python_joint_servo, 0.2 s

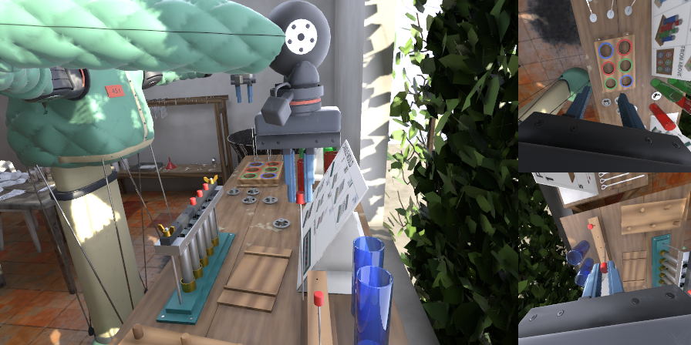R joints 103 58 -108 79 -82 84 -77, 876 -545 331, 0 0 -100, -99 -12 0, 12. L joints 114 91 -107 140 -85 95 -57, 465 433 369, 0 0 -100, 96 -27 0, 50. Torso joints 842. Camera 947 -961 510, -28 90 -32, 96 28 -7
right.servo_j([1.793, 1.006, -1.884, 1.381, -1.436, 1.461, -1.340])
right.gripper.move(0.012)
left.servo_j([1.996, 1.585, -1.865, 2.437, -1.481, 1.655, -0.990])
left.gripper.move(0.050)
torso.move(0.842)

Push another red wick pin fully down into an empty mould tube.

right.servo_j([1.831, 1.070, -1.881, 1.533, -1.448, 1.487, -1.250])
right.gripper.move(0.000)
